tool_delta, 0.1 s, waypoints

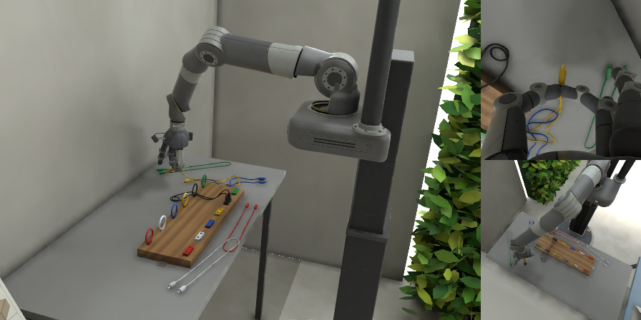R -219 783 1855, -5 100 2, -44 -4 90, 0, tips 0 -11 159, 30 94 176, 0 8 161, -30 94 177. Base. Camera 851, 2 37 93, 100 -6 0

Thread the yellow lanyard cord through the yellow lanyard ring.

R512474500496509458501t500523482i500500501m500464469r500501499 B500500500
